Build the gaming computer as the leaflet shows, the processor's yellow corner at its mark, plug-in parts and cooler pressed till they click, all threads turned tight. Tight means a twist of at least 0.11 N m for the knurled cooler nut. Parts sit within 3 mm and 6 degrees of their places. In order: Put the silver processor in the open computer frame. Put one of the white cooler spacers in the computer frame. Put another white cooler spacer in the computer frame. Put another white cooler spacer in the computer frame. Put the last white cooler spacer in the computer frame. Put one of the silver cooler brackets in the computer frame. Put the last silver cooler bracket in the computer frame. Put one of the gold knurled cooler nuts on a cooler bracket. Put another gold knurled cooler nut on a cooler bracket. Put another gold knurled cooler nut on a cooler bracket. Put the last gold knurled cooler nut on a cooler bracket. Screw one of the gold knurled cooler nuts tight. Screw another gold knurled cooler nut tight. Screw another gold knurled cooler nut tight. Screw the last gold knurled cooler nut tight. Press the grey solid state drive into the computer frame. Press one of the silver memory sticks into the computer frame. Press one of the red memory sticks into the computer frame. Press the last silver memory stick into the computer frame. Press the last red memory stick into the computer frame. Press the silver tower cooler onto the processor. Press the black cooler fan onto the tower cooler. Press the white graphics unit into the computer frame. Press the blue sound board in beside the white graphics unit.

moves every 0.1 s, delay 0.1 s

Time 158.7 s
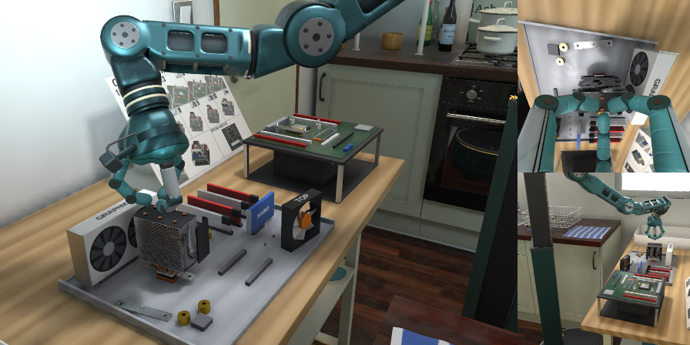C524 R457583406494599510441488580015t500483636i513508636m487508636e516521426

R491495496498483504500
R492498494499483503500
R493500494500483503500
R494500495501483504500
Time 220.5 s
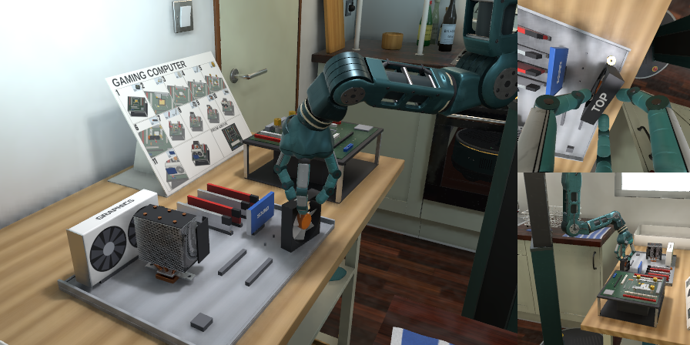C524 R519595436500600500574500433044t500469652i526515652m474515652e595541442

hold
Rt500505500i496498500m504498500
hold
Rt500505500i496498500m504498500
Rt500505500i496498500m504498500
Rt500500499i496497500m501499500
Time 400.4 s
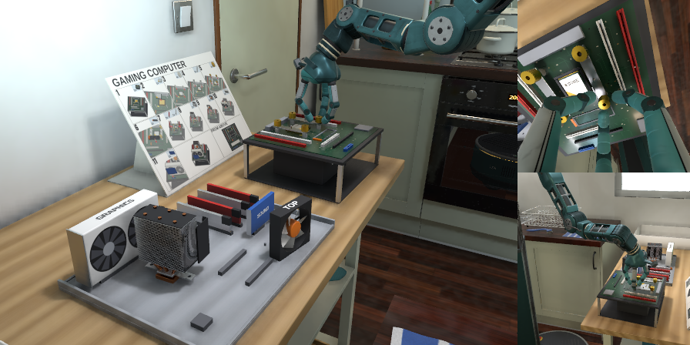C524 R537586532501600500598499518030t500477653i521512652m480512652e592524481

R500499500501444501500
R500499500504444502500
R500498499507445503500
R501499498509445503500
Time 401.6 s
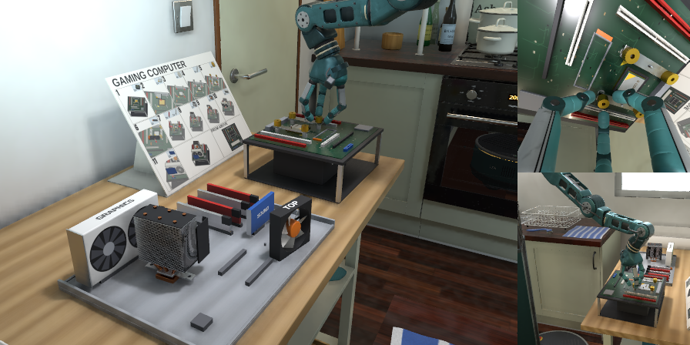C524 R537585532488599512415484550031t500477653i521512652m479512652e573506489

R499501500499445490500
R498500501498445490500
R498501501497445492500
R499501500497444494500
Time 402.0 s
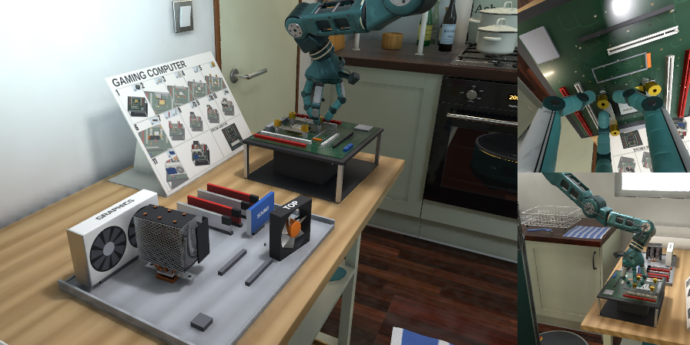C524 R537585532495600504404496473031t500477653i521512652m479512652e571509483

R500501499499444497500
R501500499500444499500
R501500499500444500500
R501500500501444500500
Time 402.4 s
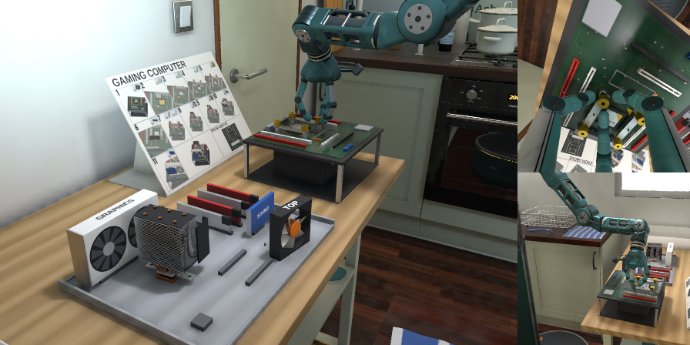C524 R536585532500600499454499411031t500477653i521512652m479512652e579521475

R501501500501444500500
R501500501501456501500
R500500501500477501500
hold
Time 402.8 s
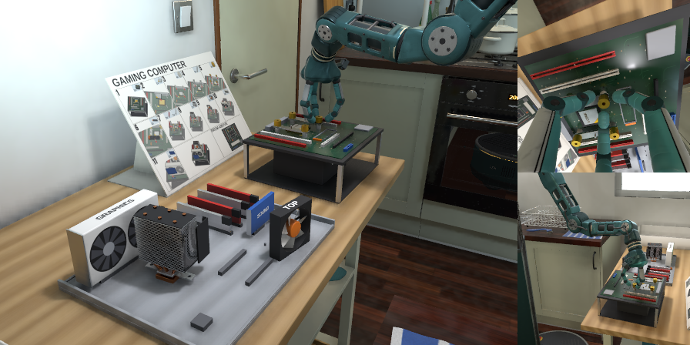C524 R537585532500600500526500404031t500477653i521512652m479512652e589529470

hold
hold
hold
hold
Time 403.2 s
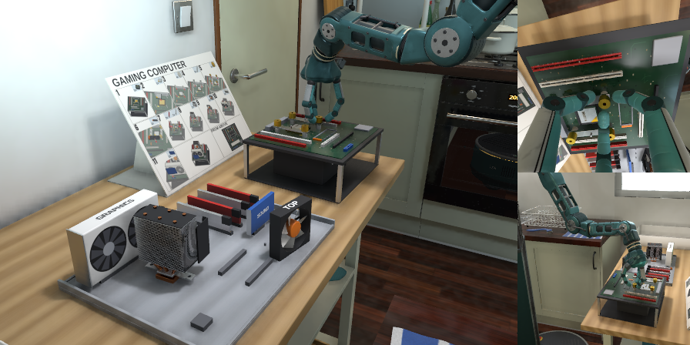C524 R536585532500600500532500405031t500477653i521512652m479512652e590530470

R501500499
R501500499
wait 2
Rt500506499i496498500m504498500
Rt500506499
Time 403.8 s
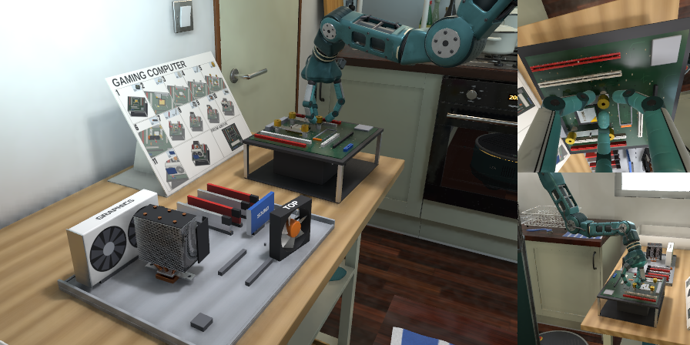C524 R537585532500600500532500405031t500477653i521512652m479512652e590530470

Rt500505500m504498500
R500500500500501500500t500504500i496498500m504498500
Rt500504500i496498500m504498500
Rt500504500i496498500m504498500
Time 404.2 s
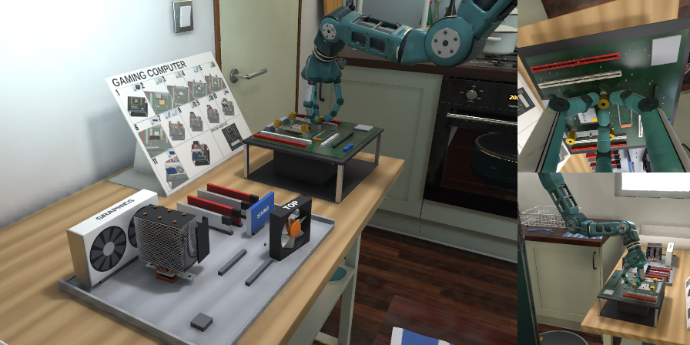C524 R537585532500600500531500405019t500483652i516509652m484509652e590530470

R500500499500502500500t500499500i496498500m504498500
R501500499500507500500i498499500m504498500
R500500499500523500500t500502499m501499499
R500500500500540500500t500509497i493496496m507496496
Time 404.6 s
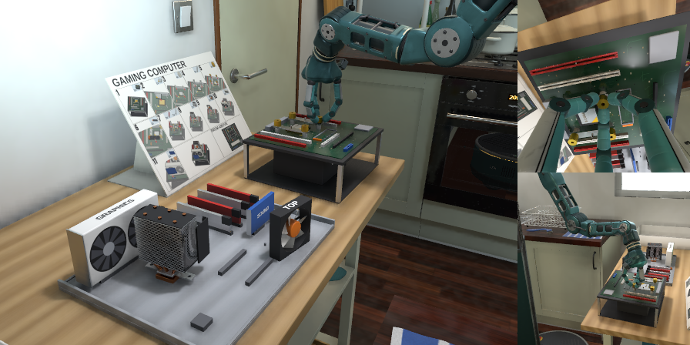C524 R537585532500600500524500403015t500483653i513508653m487508653e590530470

R500500500500551500500t500515494i487492492m513492492
R500500500500555499500t500518492i483490489m517490489
R500500500500556499500t500517491m517490489
R500499500500556500500
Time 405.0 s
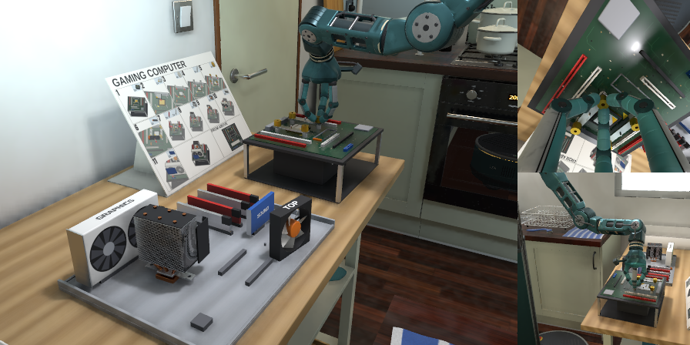C524 R537586532500600500453500412011t500485653i512507651m488507652e581523473

R501499499502556503500t500516492
R501499499503556506500
R502498498503555508500
R502498498503555510500t500514493i487492492m514491491
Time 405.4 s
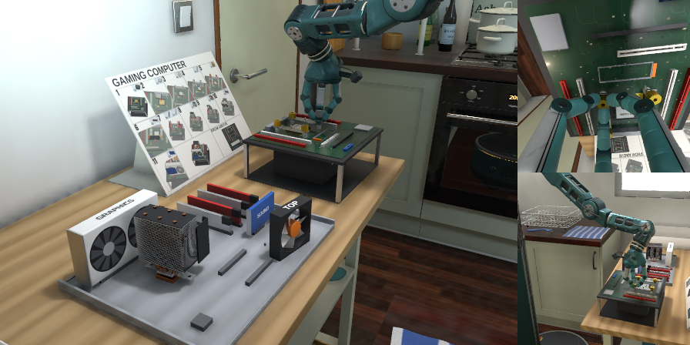C524 R537585532495600505404496473011t500485652i511507651m488507652e571511482

R502498498501555510500t500512494i489493494m512492493
R501498498499556510500t500513493i487492492m514491491
R501498499496556509500t500515492i486491491m517489489
R501498499494555508500t500515492i484490490m518489488
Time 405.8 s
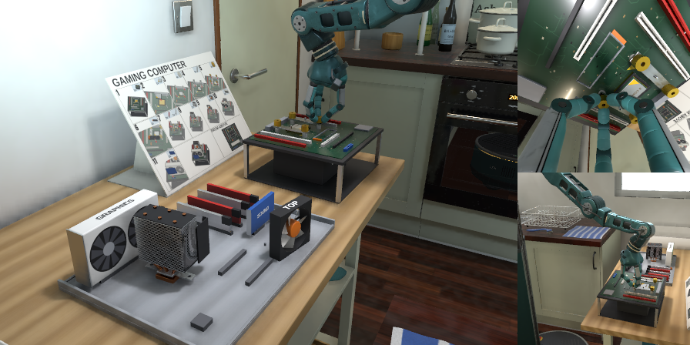C524 R537585532489598514415484550012t500486652i512507652m487507652e573508487

R500498499492555507500i484490490m518489488
R500498499492555507500i483489489m517489488
R499498500492556505500
R499499500491556502500
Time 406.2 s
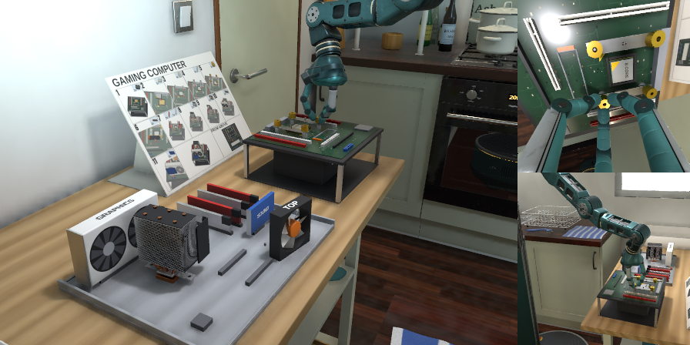C524 R537585532491599512478487597011t500487651i513508652m488507651e578507492

R498499501490556499500t500514493i482488488m516490490
R498499501490555498500
R498499501493556498500
R499500501497556499500i483489489
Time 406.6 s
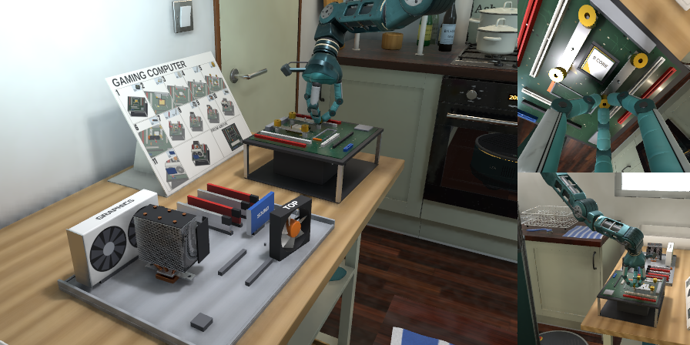C524 R537585532500600501554499584011t500486652i513507652m489507651e583509494

R500500500500557501500
R500499500501557501500
R500499500501557501500i483489489
R500500500501557500500i482488488
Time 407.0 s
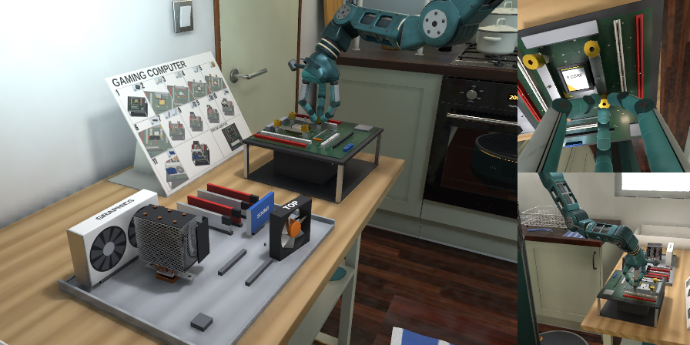C524 R537585532501600499598499519011t500486652i513507652m489506651e591523483

R500499500501556500500i482488488
R500499500502552501500i483488489
R500499500502533501500i483488489
R500499500502513501500i483488488m516491490
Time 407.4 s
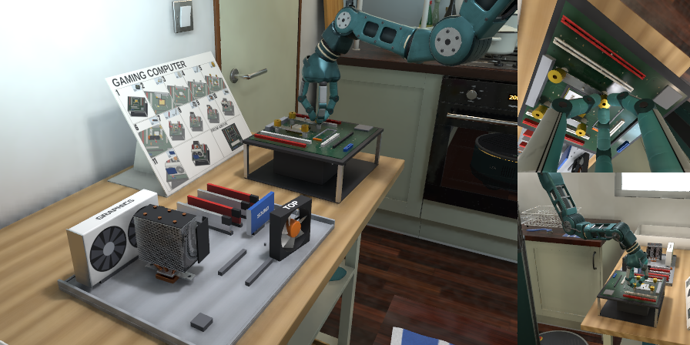C524 R537586532500600499584499446011t500486652i513507652m489507651e594530473

Ri483488489m516492491
Rt501515492i483488489
Rt500511494i487491492m512494493
Rt500504498i495497498m504498498
R501499500500498500500t500499500i501500500m499500500
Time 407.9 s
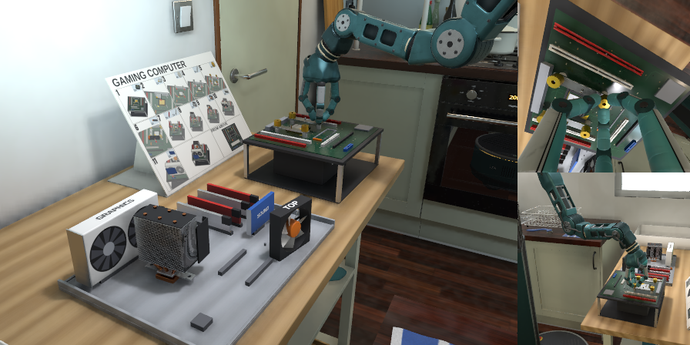C524 R537586532500600500581500442011t500486652i513507652m488507651e594531472

R501499500500495500500t500499500
R500500500500490500500t500499500i501501500m499501500
R500500500500477499500t500498500i502501500m498501500
R501500500500463499500t500494500i505503500m495503500
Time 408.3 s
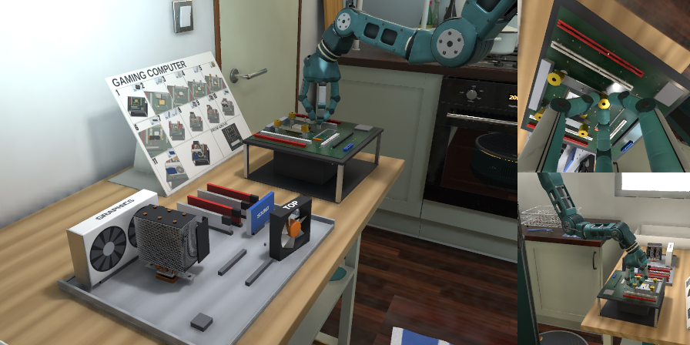C524 R537585532500600500585500448016t500484653i515508652m487508652e594530472

R500500500500453500500t500492500i506504500m494504500
R500500501500447501500t500495500i504502500
R500500501500444501500i502501500
R500500501500443500500m498501501
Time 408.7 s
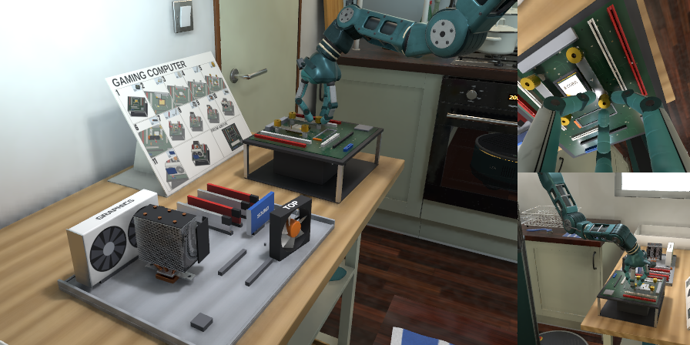C524 R537586532501600500600499508029t500476653i520511652m481511652e593526480

R500499501500444500500
R500499500501444501500
R500499499505444503500
R500498498509444504500
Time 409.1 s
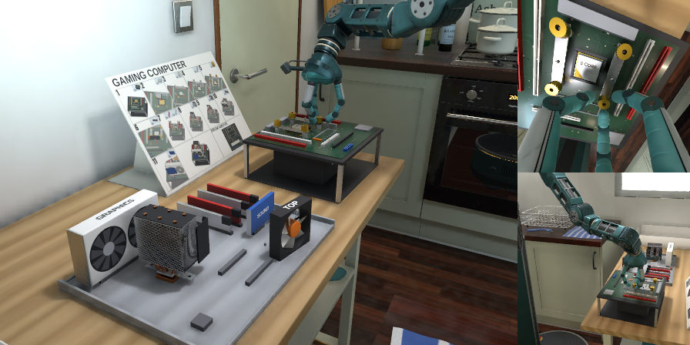C524 R537586532500600502563499578031t500476653i520512652m480512653e585513492

R501499498510445503500
R500498499510445501500
R500499499509445498500
R500500499508445495500
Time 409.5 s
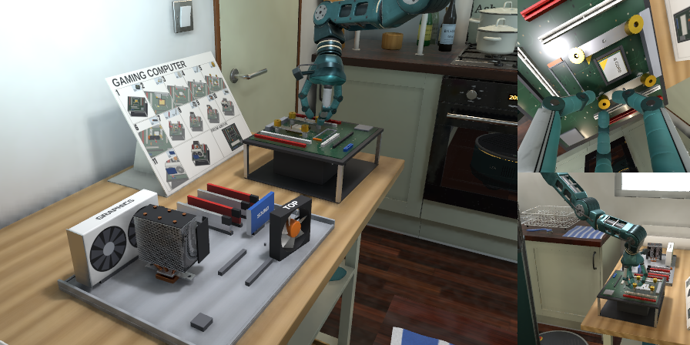C524 R537585532490599511488488598031t500476653i520512652m479512653e580508493

R499500500508445493500
R499500500507445493500
R500500499505444492500
R500500499503444491500
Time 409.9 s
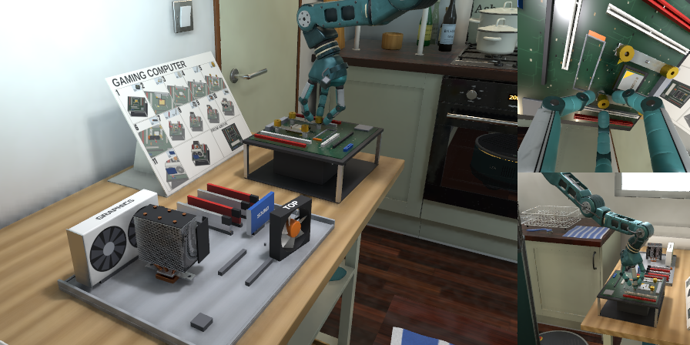C524 R537585532488598513420483558031t500476653i520512652m479512653e574507489

R498500500501444490500
R498501501499445490500
R499501501497445491500
R499501500497445492500
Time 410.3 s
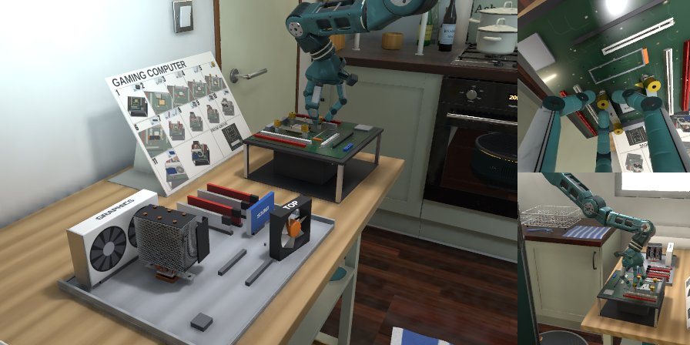C524 R537585532493600505402495482031t500476653i520512652m479512653e571509484

R499501500498444495500
R500501499500444498500
R501500499500444500500
R501500499500444501500
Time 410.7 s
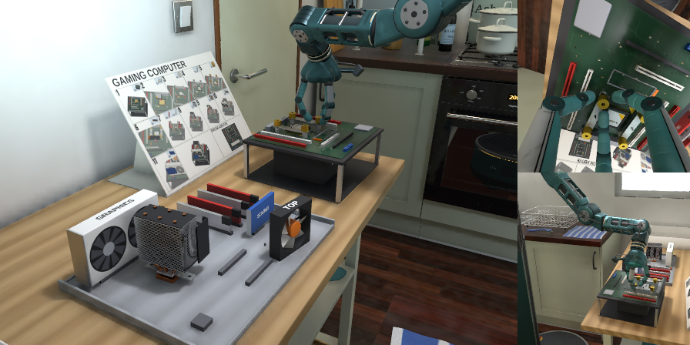C524 R537586532500600499445500417031t500476653i520512652m479512653e577520476

R501500500500444501500
R501500501501448501500
R500500501501466501500
hold
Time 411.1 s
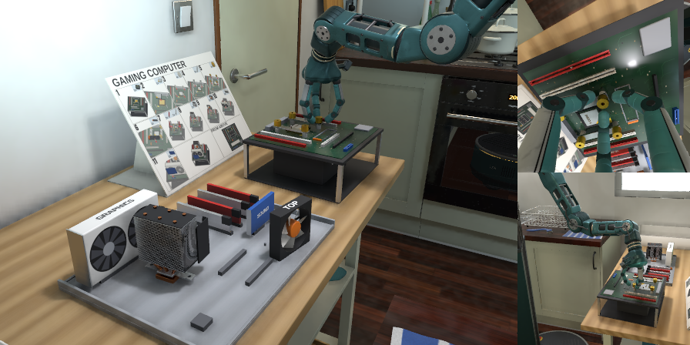C524 R537585532500600499521499402031t500476653i520512652m479512653e589529470

R500500500500498500500
hold
Rt500503500i498499500m503498500
Rt500505500i496498500m505497500
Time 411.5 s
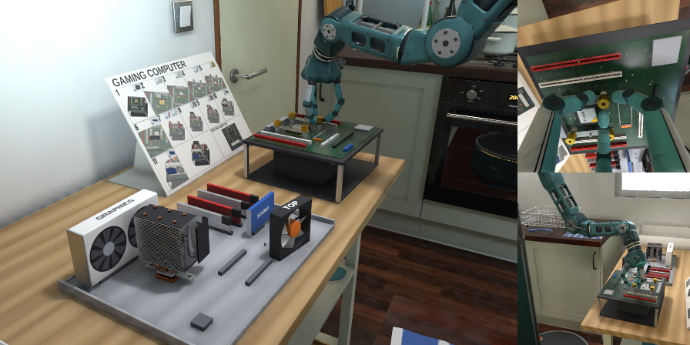C524 R537585532500600500532500405031t500476653i520512652m479512653e590530470

Rt500505500
Rt500505500i496498500m505497500
R500500499t500505500i496498500m505497500
R500500499500501500500t500505500i496498500m505497500
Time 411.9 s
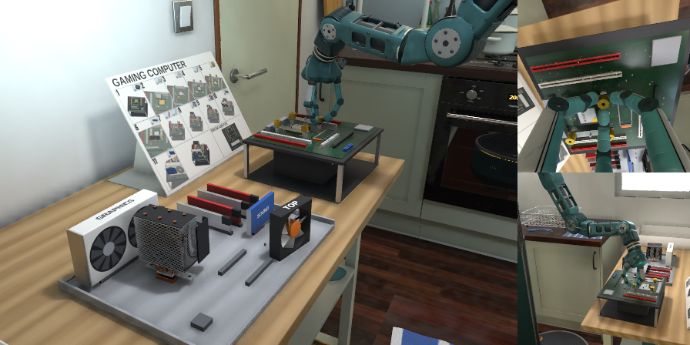C524 R537585532500600500532500405020t500482653i517510652m484509653e590530470

Rt500501500i496498500m505497500
R500500500500502500500i496498500m501499499
R500501500500506500500t500505498i496498498m506497497
R500501500500523500500t500512495i490494494m513493493
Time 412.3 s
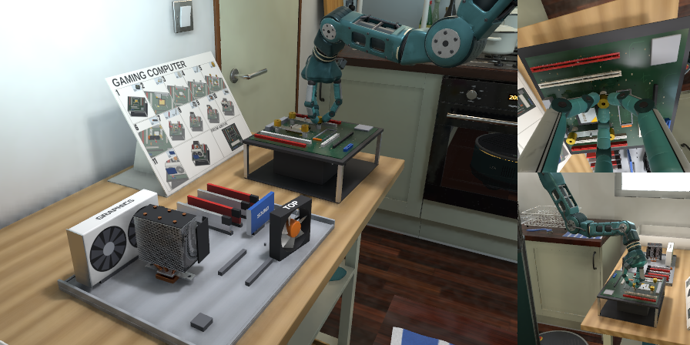C524 R537585532500600500530500405015t500484653i513508653m487507654e590530470

R500500500500540500500t500516492i485491490m518489489
R500500500500551500500t500514493i487492492m516491490
R500500499500555499500t500515492i486492491m517490489
R500500499500557499500t500516492i484491490m519489488
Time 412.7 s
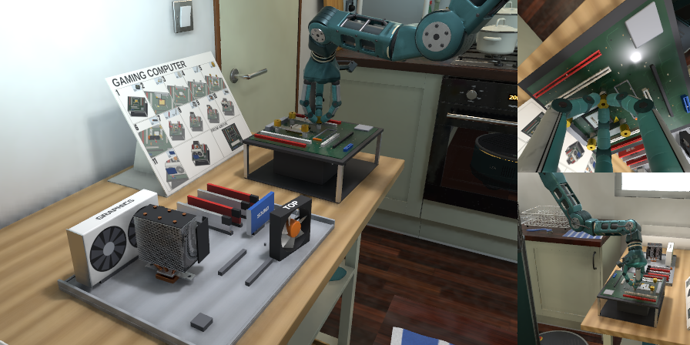C524 R537586532499600500482500402012t500485653i512507652m488507653e584526472

R500500499500557500500t500517491m519488487
R501499499501556503500i484490490
R502499499503555506500m519488488
R502498498504555508500
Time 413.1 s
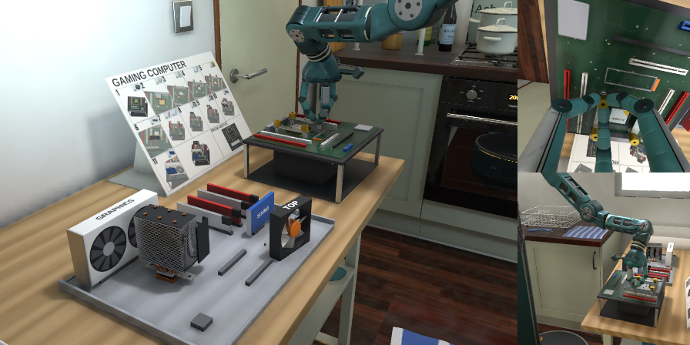C524 R537586532498600502416499446011t500485653i512507652m488507653e573513480

R502498498503556510500
R502498498500555510500t500516492m520487487
R501498498498555510500
R501498499496555509500
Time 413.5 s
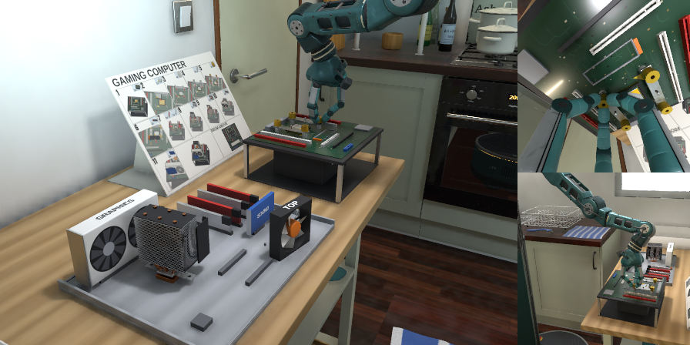C524 R537585532490599511403488522011t500486652i512507652m488507653e572508486

R500498499494555508500i483490489m521487486
R500498499493556507500
R499498499492556506500
R499499500491556505500
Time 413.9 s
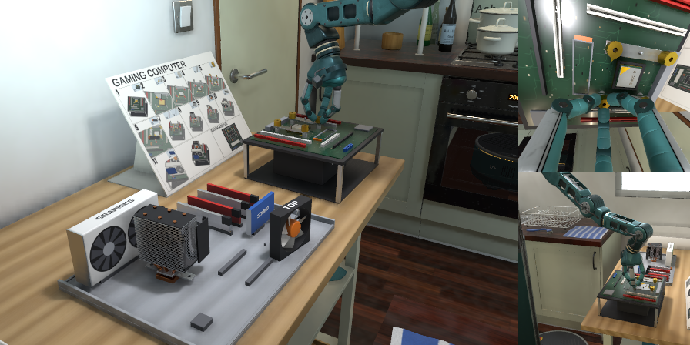C524 R537585532490599513450484585011t500486652i513507652m488507653e576506492

R499499500491556503500
R498499500491555499500
R498499501491555497500i481489488m519488487
R498500501493556498500
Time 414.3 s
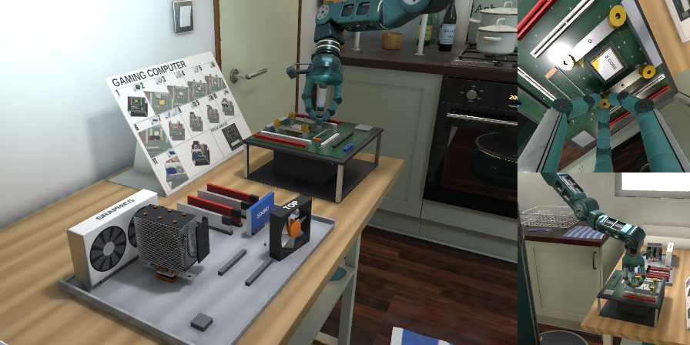C524 R537586532497600506528495596011t500487652i513508652m489507653e582508494

R499500500497557500500
R500499500500557501500
R500499500501557501500
R500500500501557501500
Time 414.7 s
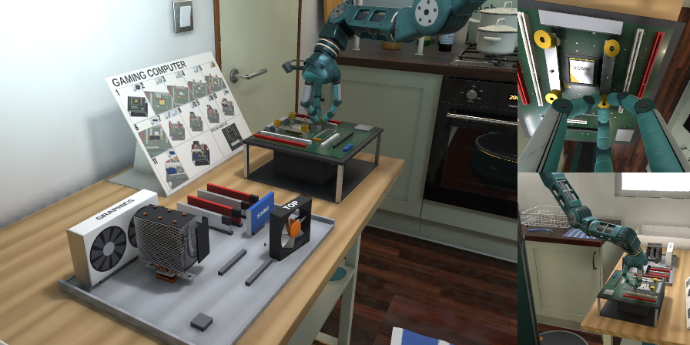C524 R537586532501600499588499547011t500486652i513507652m489506653e589520486

R500500500501557501500
R500499500502556501500
R500499500502552500500
R500499500502533501500
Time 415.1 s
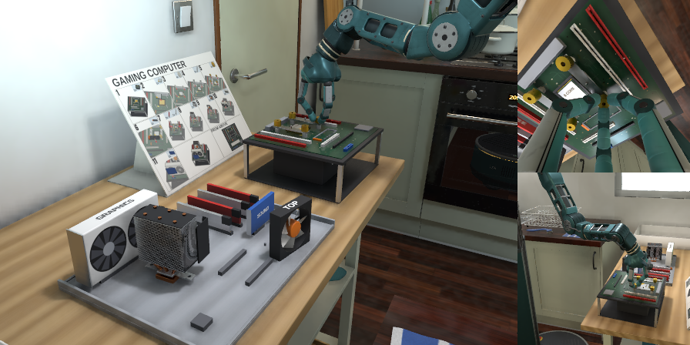C524 R537586532501600498595499468011t500486653i513507652m489506652e594529475

hold
R500499500
hold
Rt500512494i486492491m514491491
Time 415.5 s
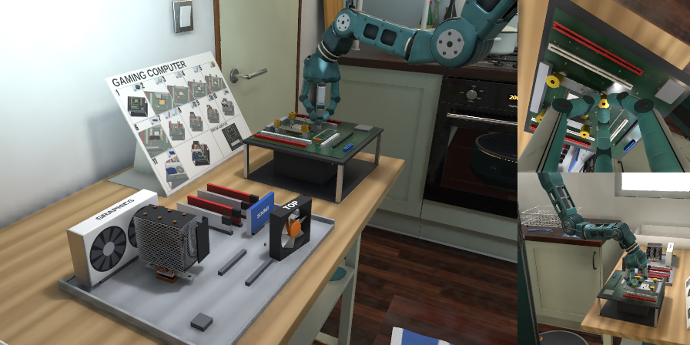C524 R537586532500600499582500442011t500486653i512507652m489506652e594531472

Rt500504498i495497497m505497497
R500499500501499500500t500499500i501500500m499500500
R500499500501495500500t500499500
R500499501501490500500t500499500i501501500m499501500
R500500501501478500500t500498500i502501500m498501500
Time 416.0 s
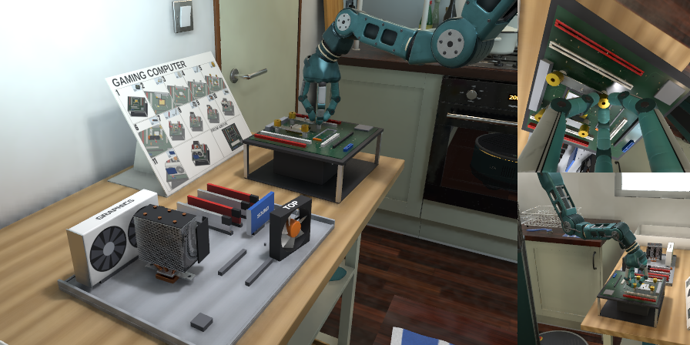C524 R537586532500600499584500446015t500483653i514508652m488507653e594531472

R500500501500465500500t500495500i505503500m494504500
R500500501500454500500t500492499i507504500m492504500
R500499501500449500500t500495499
R500499501500446500500i502501500
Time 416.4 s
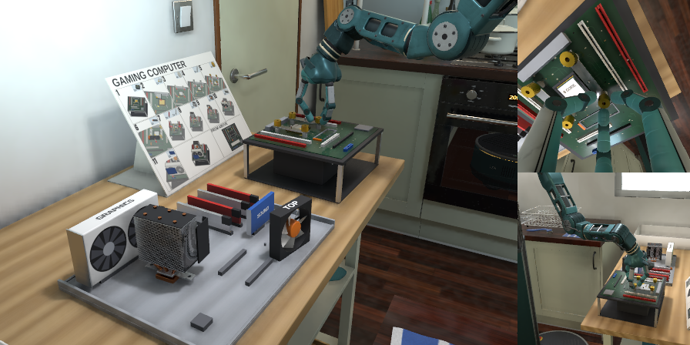C524 R537586531501600500600499496028t500477653i520511652m482511653e594528477

R500499501500446500500
R499500501500446501500
R500500501501446501500
R500499500504446502500
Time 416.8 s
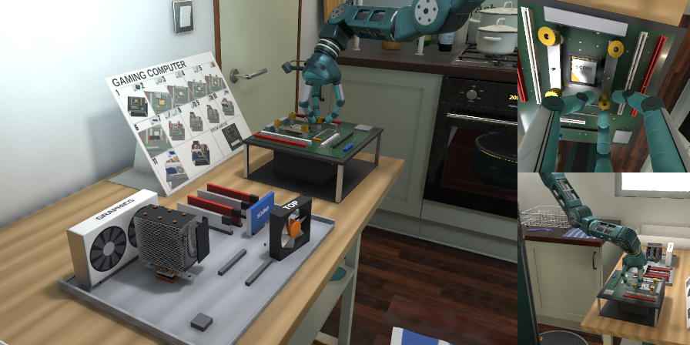C524 R537586532500600501573500568031t500476652i521512652m479512653e588518488

R501498499508447504500
R501498498509447503500
R501499498510447501500
R500499499509447499500
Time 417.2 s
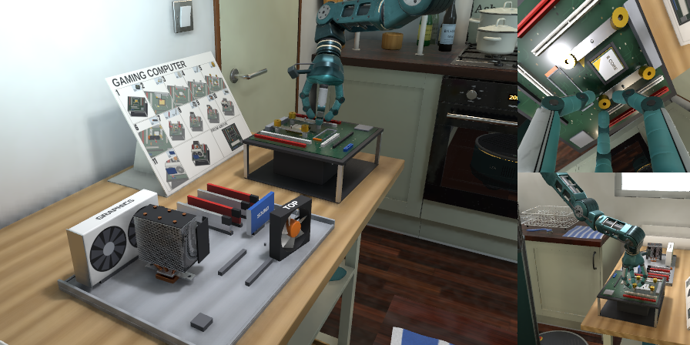C524 R537585532492599509506491599031t500476652i520512652m479512653e582509493

R500500499508447497500
R499499500508446495500
R499500499507447493500
R499500499506447492500
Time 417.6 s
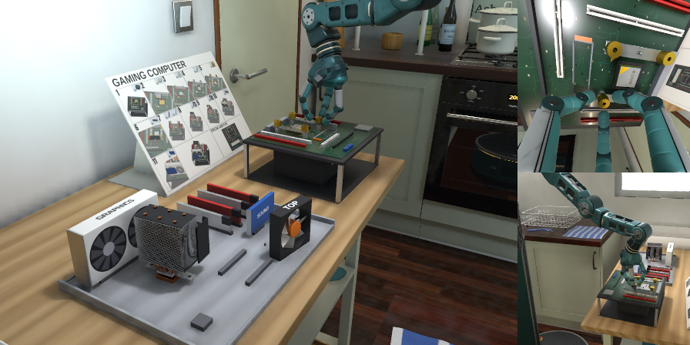C524 R537585532488598513434482573031t500476652i520512652m479512653e576507491

R499500500504447492500
R499500500502446491500
R499500500500447490500
R499501500498447490500
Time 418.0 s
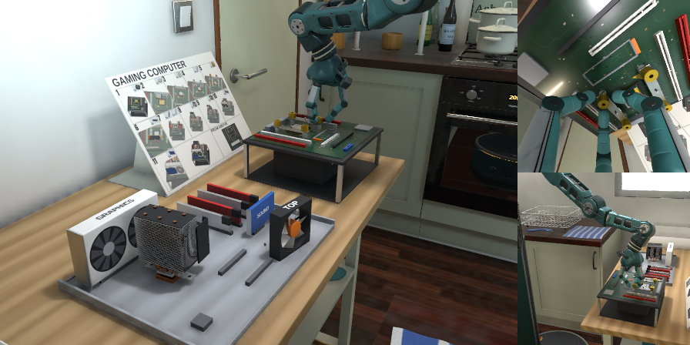C524 R537585532491599509401490505031t500476652i520512652m479512653e572508486

R499501501496447491500
R499501501497447493500
R500501500499447496500
R501501498500446499500
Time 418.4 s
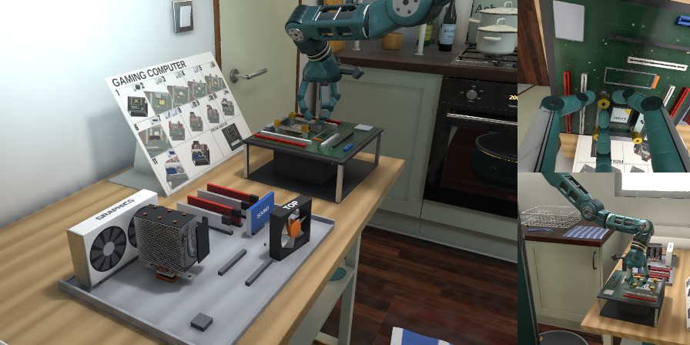C524 R537586532499600500424500435031t500476652i520512652m479512653e572513480

R501500499500445500500
R501500500500446500500
R500500500500450500500
R500500500501468501500
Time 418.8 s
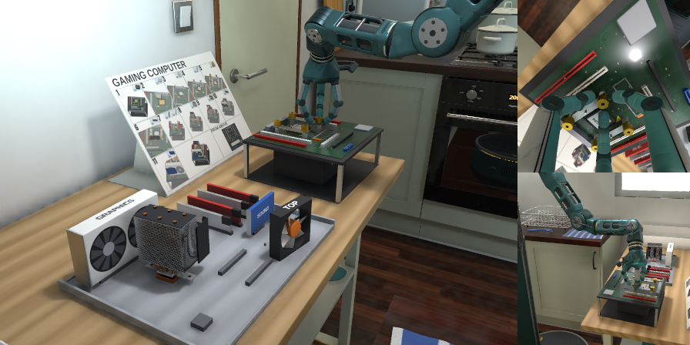C524 R537586532500600499492499400031t500476652i520512652m479512653e584526472

R501500501501487501500
hold
hold
R500500499t500502500i498499500m503498499
Rt500504500i496498500m505497499
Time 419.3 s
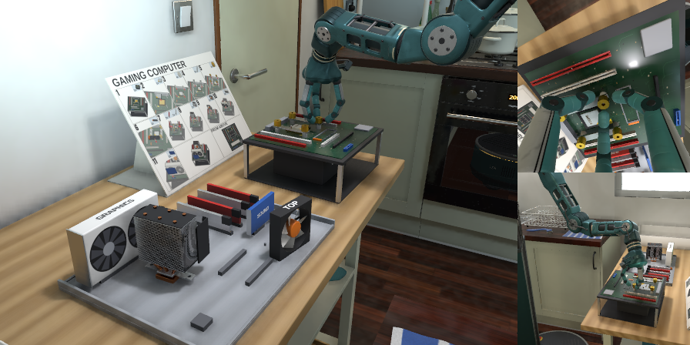C524 R537586532500600500512500401031t500476652i520512652m479512653e588529470

Rt500504500m505497500
R500500500500501500500t500504500i496498500m504498500
Rt500504500i496498500m504498500
R499500500500501500500t500504500i496498500m504498500
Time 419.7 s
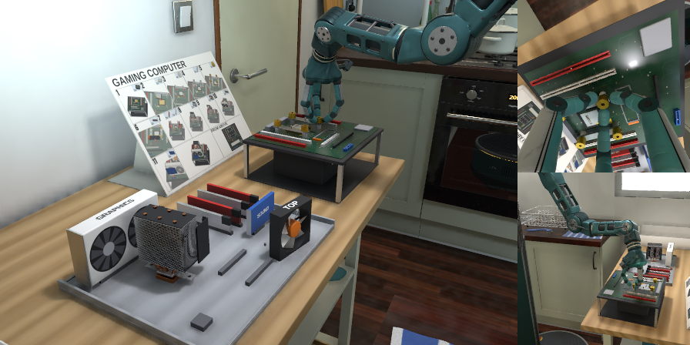C524 R537586532500600500511500401022t500481652i517510652m484509652e588529470

R500500500500502500500t500504500i496498500m504498500
R500500500500507500500t500499500i496498500m504498500
R500500499499523500500t500499500i498499500m500500499
R500501499499540500500t500513494i485491491m516491490
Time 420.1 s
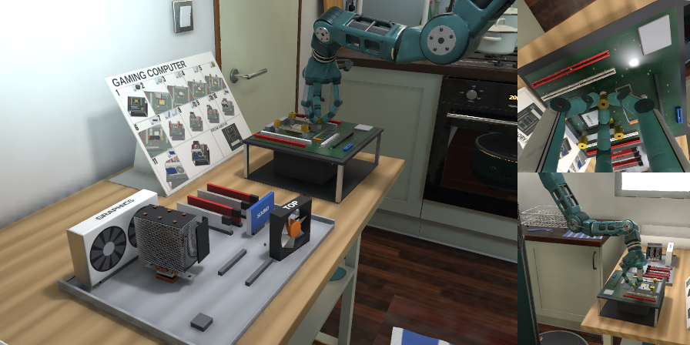C524 R537585532499600500506500400015t500483653i513508653m487508653e587528470

R500500500500551499500t500527485i472484478m530483477
R500500501500555499500t500535477i464479465m538478465
R500499500501557501500t500533477i465479466
R500498500502556503500i465480468
